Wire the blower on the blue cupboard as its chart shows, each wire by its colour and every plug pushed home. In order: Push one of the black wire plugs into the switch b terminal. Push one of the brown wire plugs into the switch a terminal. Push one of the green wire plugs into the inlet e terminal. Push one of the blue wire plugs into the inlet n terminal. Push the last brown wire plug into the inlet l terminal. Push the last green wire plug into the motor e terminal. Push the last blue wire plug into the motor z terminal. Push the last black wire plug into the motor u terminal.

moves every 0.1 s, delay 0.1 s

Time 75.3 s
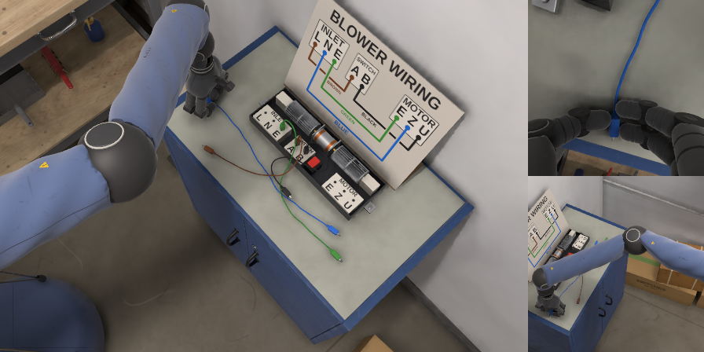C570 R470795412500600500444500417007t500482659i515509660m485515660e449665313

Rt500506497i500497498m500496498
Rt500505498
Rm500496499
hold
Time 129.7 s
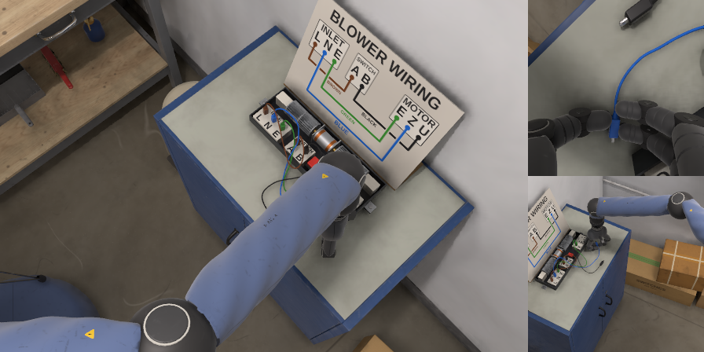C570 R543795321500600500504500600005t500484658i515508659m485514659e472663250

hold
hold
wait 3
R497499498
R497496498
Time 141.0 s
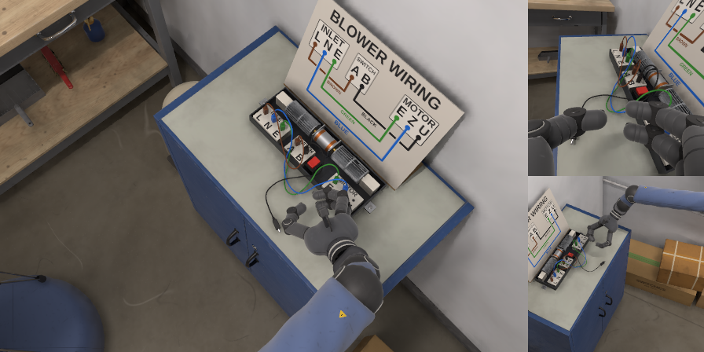C570 R530767330473564572592494540020t500478659i515520660m485521660e465675201

R474507499477486490500
R474511499475488487500
R475512499475490486500
R477513499476491485500
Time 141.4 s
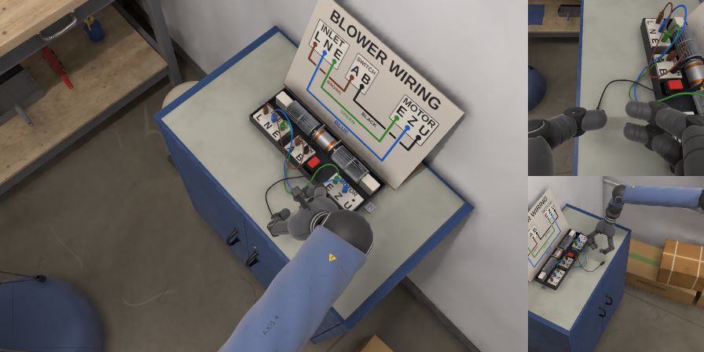C570 R520772328474586544583496556020t500478659i515520660m485521660e469666211

R479514500477492485500e506490539
R483517501479494485500
R486519501482496486500
R490523500486497489500
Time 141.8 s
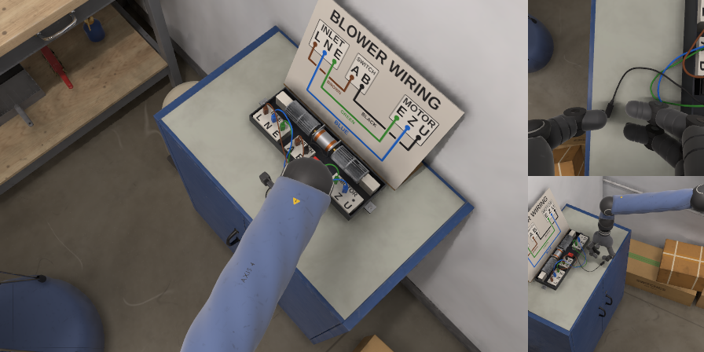C570 R513779328490598514577499564020t500478659i515520660m485521660e472662223

R495522501490498492500
R497518500493499495500
R498511501496499497500
R498505500
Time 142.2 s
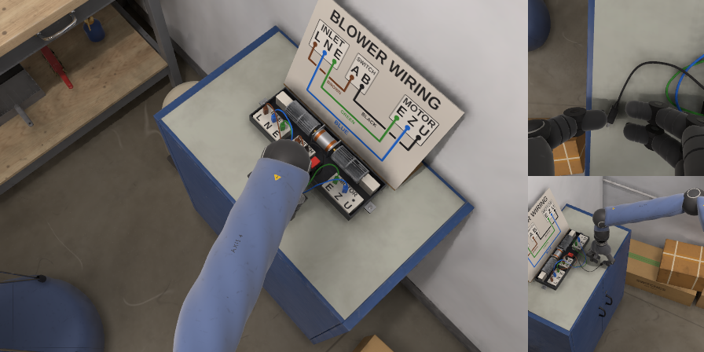C570 R512788327499600501575500566020t500478659i515520660m485521660e472665232

hold
hold
R498499500500504499500
R498502500500508499500
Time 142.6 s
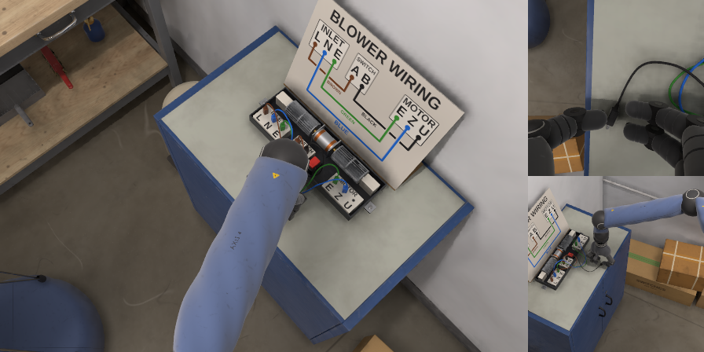C570 R512789327499600501575500566020t500478659i515520660m485521660e472666233

R497504500499511500500
R498505500499512500500
R498506500500511499500
R498508499500508499500e499505504
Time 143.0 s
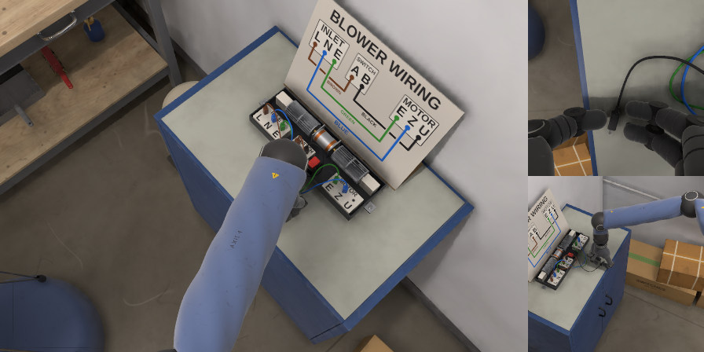C570 R512792328500600500584500554020t500478659i515520660m485521660e472667234

R498508498
R499507499
hold
hold
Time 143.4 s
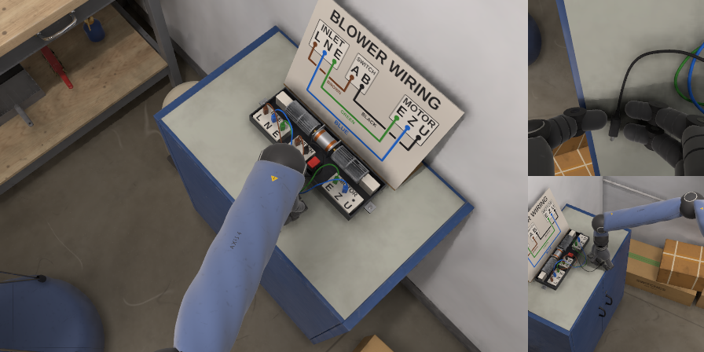C570 R512795327500600500587500549020t500478658i515520660m485520660e471669235

Rt500505500i500496500m500496500
R499501499t500506500m500495500
Ri500496500
Rt500503501i500496501m500496501
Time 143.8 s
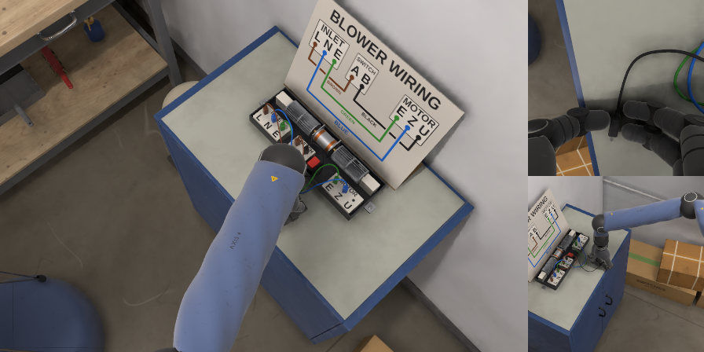C570 R512795327500600500587500549012t500482658i515517659m485517660e471669235

Rt500502501i500496501m500496501
Rt500502501i500496501m500496501
Rt500498500i500495500m500500501
Ri500495500m500501500
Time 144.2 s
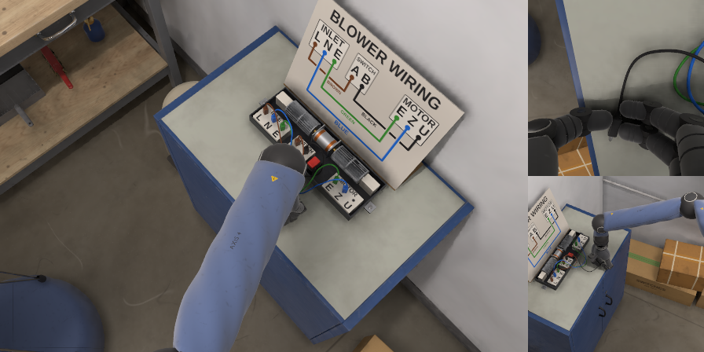C570 R512795327501600500587500549007t500484659i515513660m485514660e471669235

Ri500495500
Ri500495500
Ri500496500
Rt500501500i500501500m500499500
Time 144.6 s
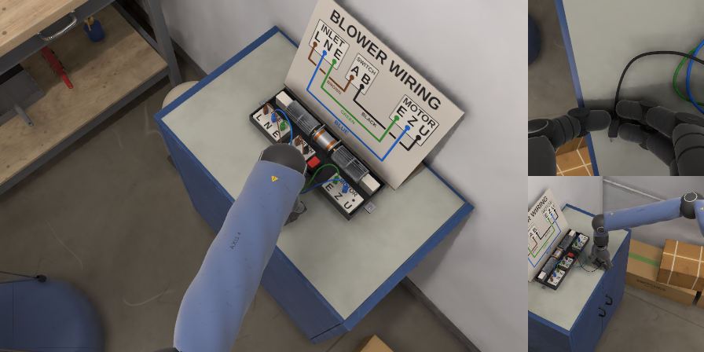C570 R512795327501600500587500549007t500482658i515509660m485514660e471669235

Rt500503499i500500499m500498499
Rt500505499i500498499m500497499
Ri500497499m500496499
Rt500505499
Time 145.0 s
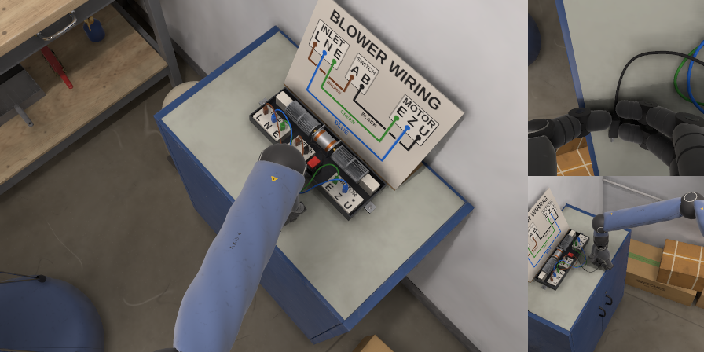C570 R512795327500600500587500549005t500484658i515509659m485514659e471669235

hold
Rt500504498
hold
hold
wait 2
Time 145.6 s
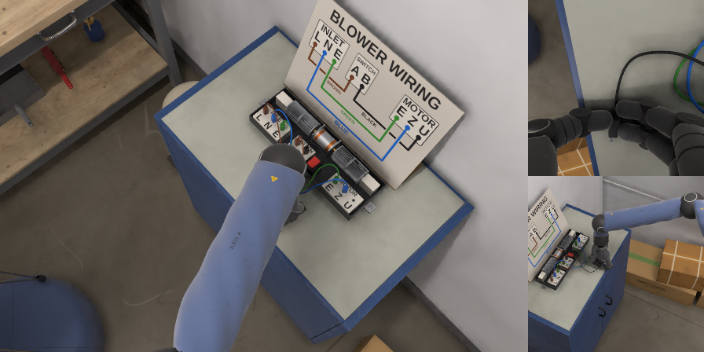C570 R512795327501600500587500549004t500484658i515509659m485513660e471669235

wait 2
R498498499
R498496499
R499490499
R500482499502501501500t500503499i500497499m500497499
R503473499504502503500
